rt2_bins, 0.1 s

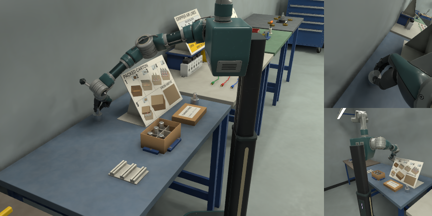R 657 -212 67, 35 -15 -92, -39 -92 1, 16, tips 15 32 123, 24 63 125, 6 63 124, -10 40 63, -21 39 57. Base. Camera 348 1479 878, -2 -90 -43, -100 2 0

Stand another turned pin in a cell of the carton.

0 126 130 131 128 128 128 254 128 129 129 127 127 127 128 127 128 128 128 126 128 129 127 128 128 128
